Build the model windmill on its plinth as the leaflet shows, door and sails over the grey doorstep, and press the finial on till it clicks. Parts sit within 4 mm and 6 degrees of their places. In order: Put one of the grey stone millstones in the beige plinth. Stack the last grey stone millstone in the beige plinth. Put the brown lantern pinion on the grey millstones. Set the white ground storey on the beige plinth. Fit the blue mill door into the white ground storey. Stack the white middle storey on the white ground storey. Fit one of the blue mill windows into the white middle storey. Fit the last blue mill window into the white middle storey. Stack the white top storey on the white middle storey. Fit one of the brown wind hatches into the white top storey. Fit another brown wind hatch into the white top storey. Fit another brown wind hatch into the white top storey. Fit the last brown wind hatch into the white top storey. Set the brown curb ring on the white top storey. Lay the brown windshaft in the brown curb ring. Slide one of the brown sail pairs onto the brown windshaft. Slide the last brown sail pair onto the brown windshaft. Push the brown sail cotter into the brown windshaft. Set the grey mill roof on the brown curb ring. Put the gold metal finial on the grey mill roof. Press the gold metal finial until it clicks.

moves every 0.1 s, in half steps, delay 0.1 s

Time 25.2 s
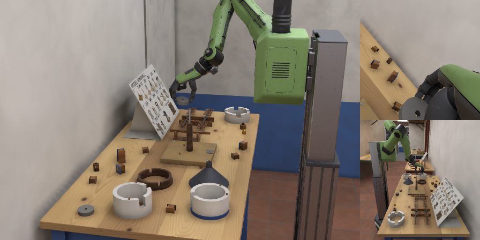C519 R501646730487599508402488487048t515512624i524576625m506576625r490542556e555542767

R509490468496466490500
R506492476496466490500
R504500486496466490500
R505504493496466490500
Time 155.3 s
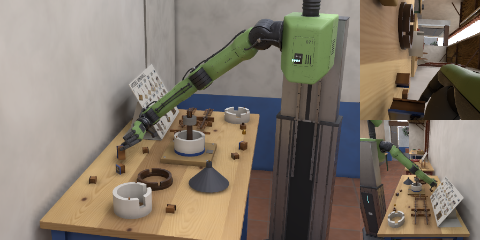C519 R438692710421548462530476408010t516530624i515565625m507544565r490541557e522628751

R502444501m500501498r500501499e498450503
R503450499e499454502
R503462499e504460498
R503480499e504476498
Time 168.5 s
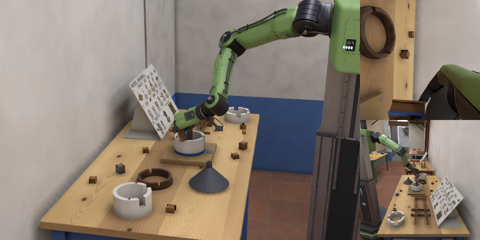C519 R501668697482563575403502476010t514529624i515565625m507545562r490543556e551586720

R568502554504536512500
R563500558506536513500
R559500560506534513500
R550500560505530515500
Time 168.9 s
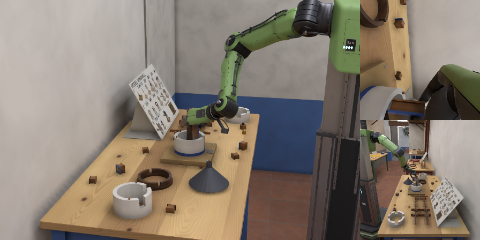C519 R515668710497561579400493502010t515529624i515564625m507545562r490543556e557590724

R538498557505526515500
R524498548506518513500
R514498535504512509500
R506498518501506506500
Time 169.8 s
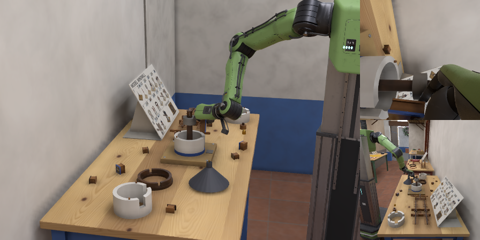C519 R523668723505558581404481519010t515529625i515564625m507545562r490543556e562590727

R500524500e500526500
R500522500e500524500
R500510500e500512500
R500502500e500504500
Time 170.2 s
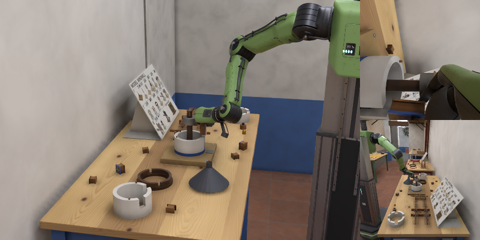C519 R523672723505558581404481519010t515529624i515565625m507545562r490543556e562594727

hold
hold
R498504499500504500500
R498508496499506502500
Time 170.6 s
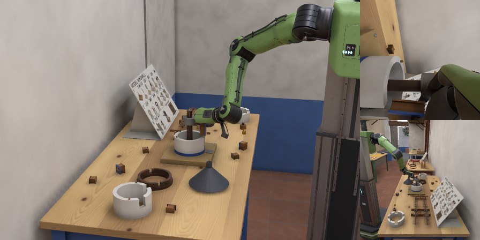C519 R523672723505558581404481519010t515529624i515565625m507545562r490543556e562594727

R498506496499506502500
hold
R500502500
R501504503497500501500
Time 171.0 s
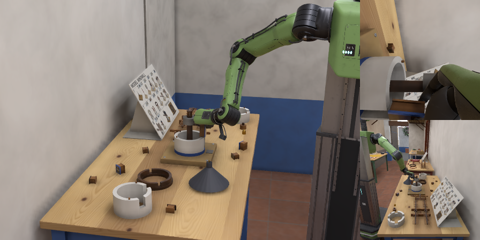C519 R523673722507558581405480523010t515529624i515565625m507545562r490543556e563597727

R501504503
hold
R499502502
R501502503
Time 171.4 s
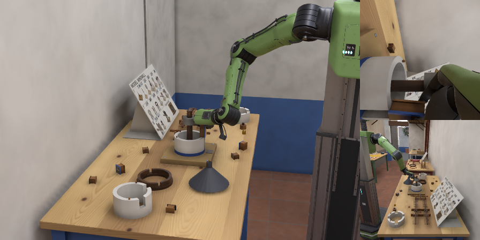C519 R523674723507559580405480523010t515529624i515565625m507545562r490543556e563596727

R501504503
hold
R499504502
R500506500497500501500
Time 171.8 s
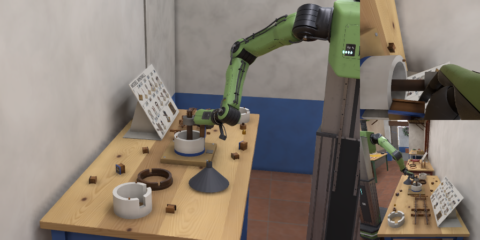C519 R523674723507560580405480523010t515529624i515564625m507545562r490543556e563596727

R498508496
R497508493496500500500
R500506493
R500504496497500501500
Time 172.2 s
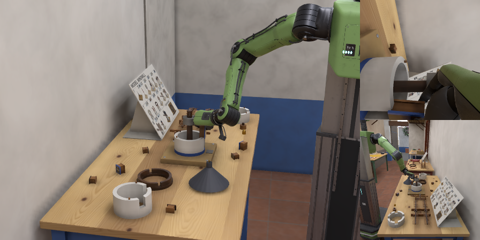C519 R523675723507561579405480524010t515529624i515565625m507545562r490543556e563597727

hold
hold
hold
R501506498e500506500
R501520498e500520500
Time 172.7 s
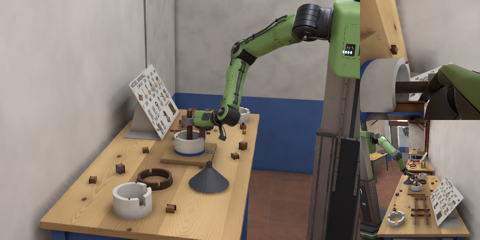C519 R523676722507562578405480524010t514529624i515565625m507545562r490543556e564597727

R501536498e500536500
R500546500e500544500
R500546500e500546500
R500538500e500540500
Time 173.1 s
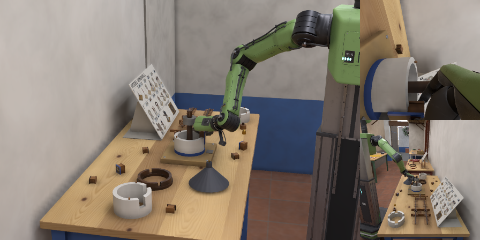C519 R523683722507562578405480524010t514529624i515565625m507545562r490543556e564604727

R503524499e500524500
hold
Rt503513496
hold
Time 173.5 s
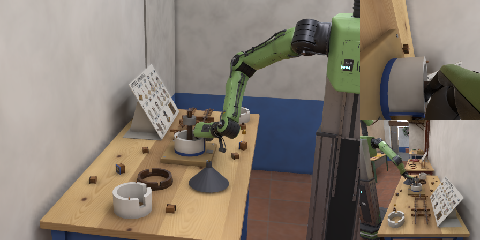C519 R523688722507562578405480524010t513530624i515565625m507545562r490543556e563610727

hold
hold
Rt502506499i501494499
Rt500500501i500499500
Rt500498500i500501500
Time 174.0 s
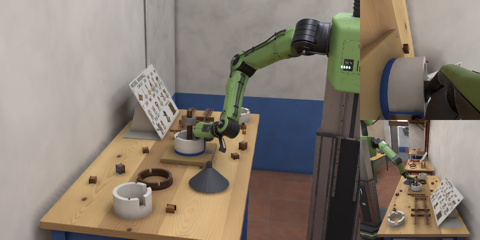C519 R523688722507562578405480524010t513530624i515565626m507545562r490543556e564609727

Rt500497500i500503500
Rt500497499i500504499
Rt501492500i500508500m500499503r500499502
Ri500506500m500499507r500498506
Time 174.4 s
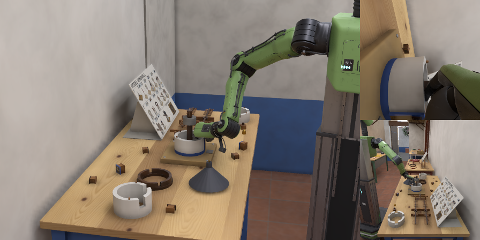C519 R523688722507562578405480524015t513527624i515568625m507545562r490543556e564610727

Rt502495500m500499509r500497507
Rt501498500r500498506
Rm500500505r500499504
Rr500500503
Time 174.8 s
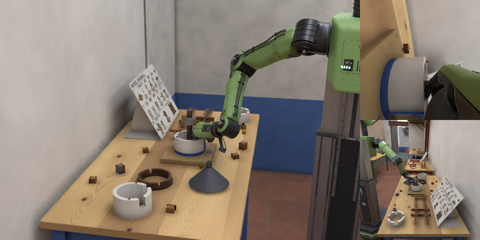C519 R523688722507562578405480524023t515520624i515574626m507543571r490540563e564610727

hold
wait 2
R499498497
R500494496
R500486493502498501500
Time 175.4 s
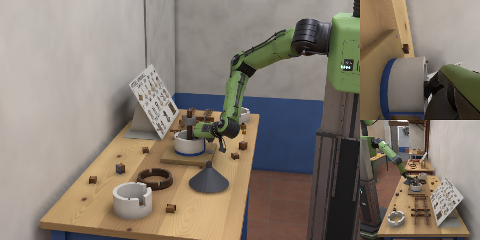C519 R523688722507562578405480524024t515519624i515574626m507543574r490540566e564610727

R500478488503498502500
R500474486505498503500
R500474486505498503500
R499480490
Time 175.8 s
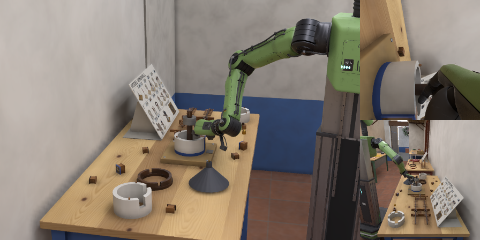C519 R523683719504560580405478522024t515519624i515574626m507543574r490540566e562608726

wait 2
R500498500
hold
R498496492496500502500
R491494480492498509500
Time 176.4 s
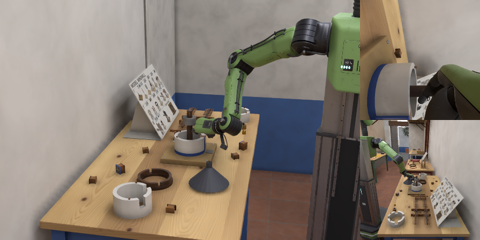C519 R523681718503559581405477521024t515519624i515574626m507543574r490540566e561607726

R483488466486498515500
R476482455481498519500
R470478453481498523500
R465474457479498527500
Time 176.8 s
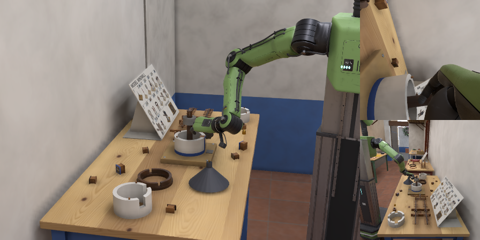C519 R519679711496567574407470522024t515519624i515574626m507543574r490540566e558606725

R461472464479500529500
R457470471482500529500
R450470478484502530500
R446472485484502530500
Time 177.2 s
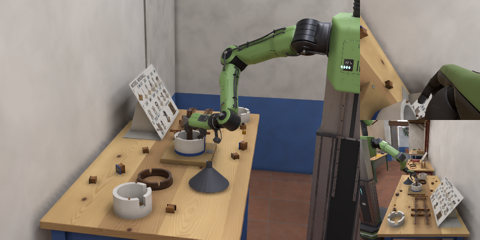C519 R510674703481575563415455528024t515519624i515574626m507543574r490540566e553602722

R437474487481502531500
R430478487480500528500
R421486486478498524500
R414496486473496521500
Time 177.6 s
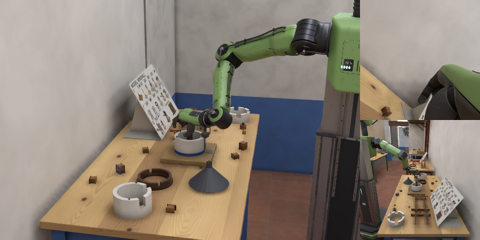C519 R497669699465577553426442536024t515519624i515574626m507543574r490540566e548598718

R412506485473492514500
R418512491475490506500
R432514495480492502500
R453512499486494500500
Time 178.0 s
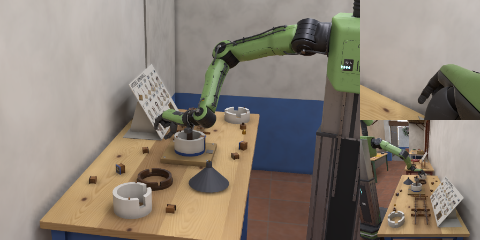C519 R478670695455582536431443544024t515519624i515574626m507543574r490540566e545596715

R473508502491494499500
R490504501
hold
hold
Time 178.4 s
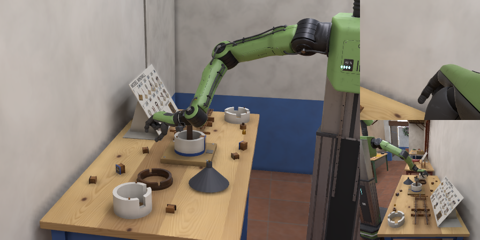C519 R471672695454584529429446545024t515519624i515574626m507543574r490540566e544597714

R500498500
hold
Rt500499500i500502500m499500501
Rt500493501i501510501m499501512
Rt500481501i504517501m498510532
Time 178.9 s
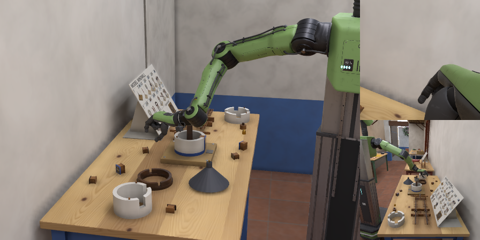C519 R470672695454584529429446545025t515519624i515575626m506543574r490540566e544597714

Rt501475500i506525500m498538547
Rt501476498i506520499m501559538
Ri505513498m502545519
Rt500493498i503506498m502526502
